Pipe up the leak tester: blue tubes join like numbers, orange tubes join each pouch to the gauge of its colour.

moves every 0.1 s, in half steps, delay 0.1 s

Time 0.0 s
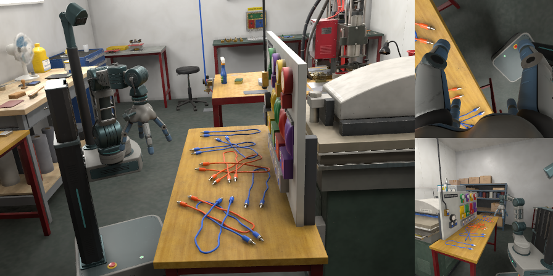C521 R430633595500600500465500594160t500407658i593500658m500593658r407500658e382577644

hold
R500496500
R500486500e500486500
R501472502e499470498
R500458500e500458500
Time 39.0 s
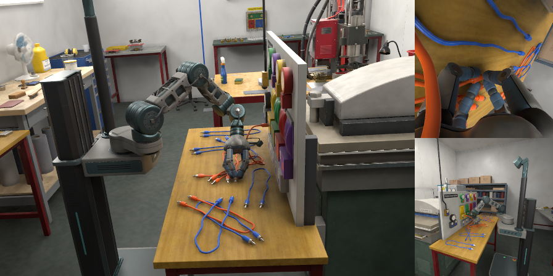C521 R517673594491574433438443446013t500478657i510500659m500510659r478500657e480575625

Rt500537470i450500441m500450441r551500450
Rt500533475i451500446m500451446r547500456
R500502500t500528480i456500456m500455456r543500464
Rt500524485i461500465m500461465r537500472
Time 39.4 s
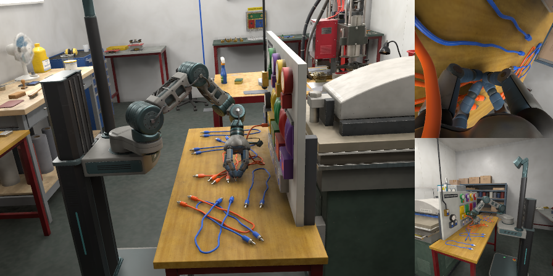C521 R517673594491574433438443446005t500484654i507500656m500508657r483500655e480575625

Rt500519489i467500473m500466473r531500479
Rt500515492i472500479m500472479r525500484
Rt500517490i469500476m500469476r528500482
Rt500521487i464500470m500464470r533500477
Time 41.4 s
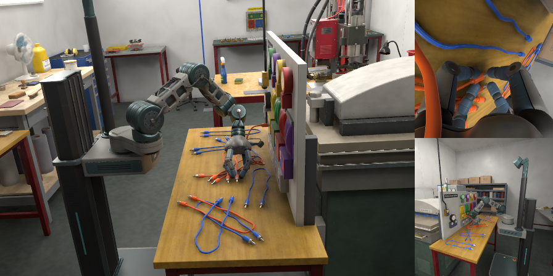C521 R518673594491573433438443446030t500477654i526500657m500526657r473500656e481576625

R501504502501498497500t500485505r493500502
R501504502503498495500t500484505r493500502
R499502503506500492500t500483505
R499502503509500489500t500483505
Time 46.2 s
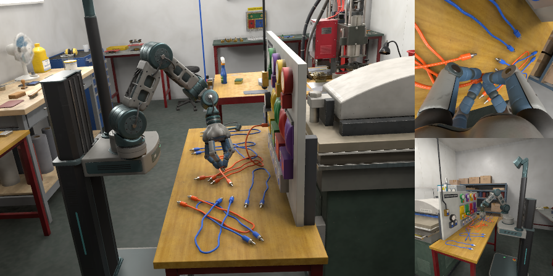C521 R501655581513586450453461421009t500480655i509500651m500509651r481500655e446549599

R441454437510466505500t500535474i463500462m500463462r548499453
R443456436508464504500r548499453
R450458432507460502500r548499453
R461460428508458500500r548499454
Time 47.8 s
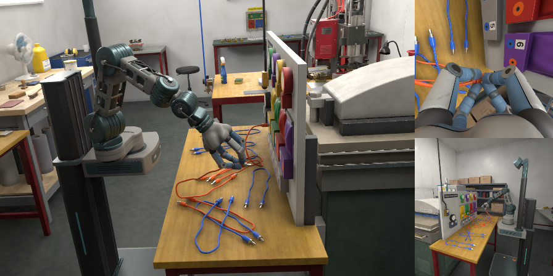C521 R521631532564576495546456423008t500481655i508500650m500508650r482500655e423547564

R581508492496492493500r548498453
R560506498r548498453
R542506502r548498453
R521502502t501532477i465500466m500465466r546498457
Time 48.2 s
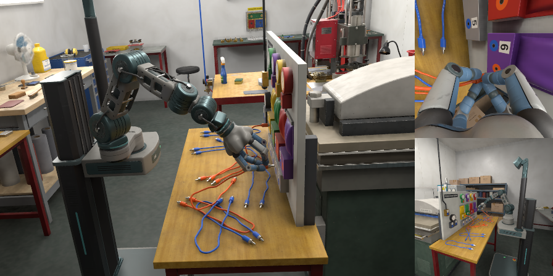C521 R537632529569573497548451427008t500481655i508500650m500508650r482500655e435553558

Rt501528481i470500473m500470473r542498465
Rt501524486i475500480m500475480r536498473
Rt501519490i482500487m500481487r530497480
Rt501515492i487500491m500487491r524497485
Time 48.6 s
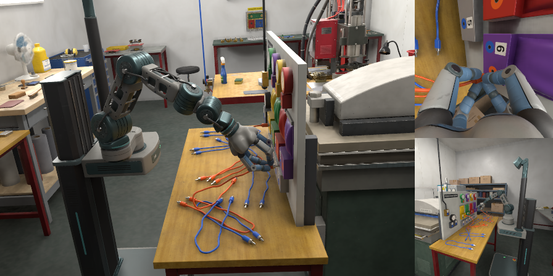C521 R540633529569572497548451427009t500481655i508500650m500508650r482500655e438553558

Rt501515492r524497485
Rt501516492r524497485
R501502502t501516492i486500491r524497485
Rt501516492r524497485
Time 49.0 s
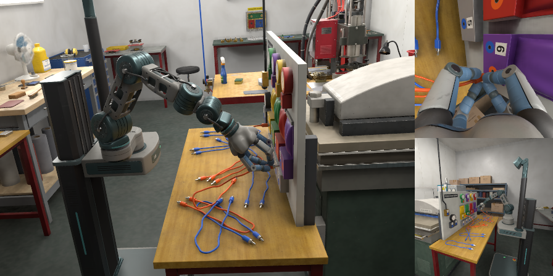C521 R540633529569572497548451427010t500480656i509500651m500509651r481500655e438553558

Rt501516492r524497485
Rt501516492r524496485
Rt501516492r524496485
R502500499501500502500t501516492r524496485
R506500498499498504500t501516492r524496485
R510502499499498504500t501516492r524496485
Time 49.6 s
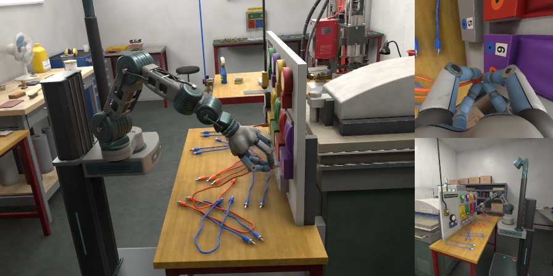C521 R540633529569573497548451427010t500480656i509500651m500509651r481500655e438553558

R512502498t501516492r524496485
R510500499501500502500t501516492r524496485
R510498499t501516492r524496485
R511496501t501516492r524496485
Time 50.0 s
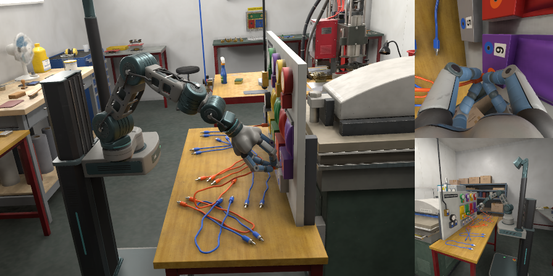C521 R542633529567574498550453428010t500480656i509500651m500509651r481500655e440554558

R511496501t501516492r524496485
R512496498t501518490i483500488m500483488r527496482
R515498500t501522487i478500483m500478483r533496477
R516498499t501526484i473500479m500473478r537496472
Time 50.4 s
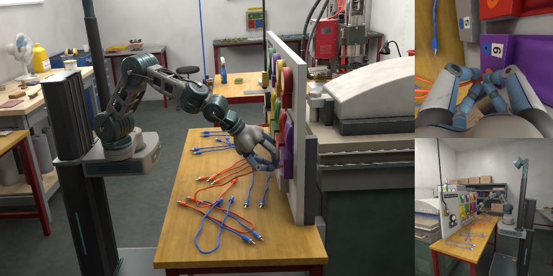C521 R544633529566575498550453427010t500480656i509500651m500509651r481500655e442555558

R519498500t501530481i469500473m500469473r541496466
R518500498t501533477i466500468m500466468r545497460
R521500500t501536474i463500462m500463462r547497454
R525500501t501535474r547497455
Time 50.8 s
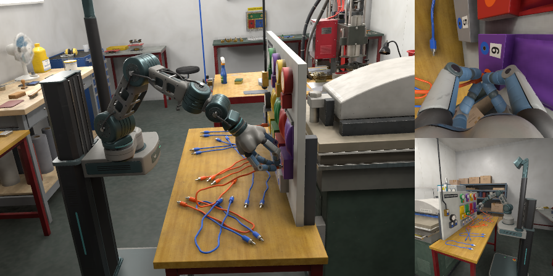C521 R545633528566575498551454427009t500480655i508500650m500508650r482500655e443555557

R527500500t500535473r547500454
R532500501
R534500500
R536500501
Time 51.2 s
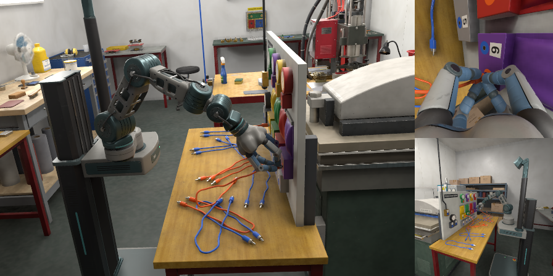C521 R546633528565576498551454427009t500480654i508500650m500508650r483500654e445556557

hold
hold
R521498506
R511494507
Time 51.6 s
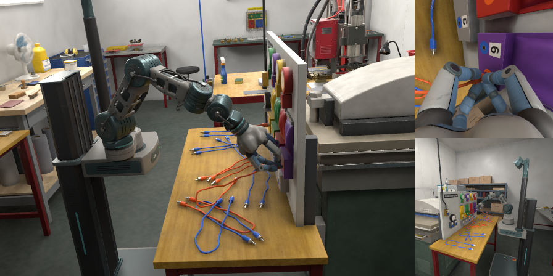C521 R546633528565576498551455427009t500480654i508500650m500508650r483500654e445556557

hold
R516496505
R523498506
R527498506
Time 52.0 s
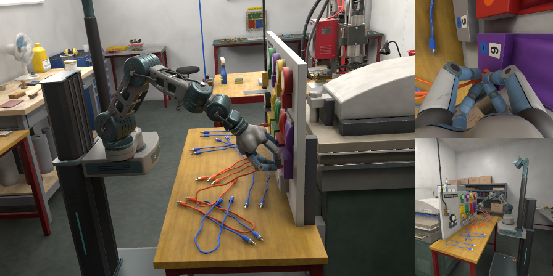C521 R546633528566575497550454427009t500480654i508500650m500508650r483500654e444555558

R529500506
R526500504
R531500505
R535502504
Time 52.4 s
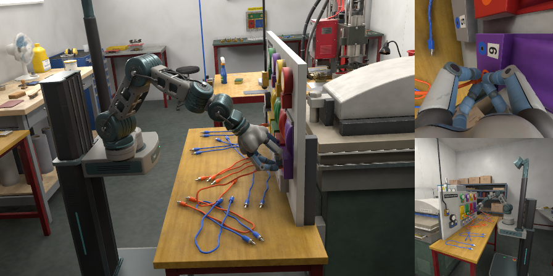C521 R547633528565576497550454427009t500480654i508500650m500508650r483500654e445556558

R539502503
R541502504
hold
hold
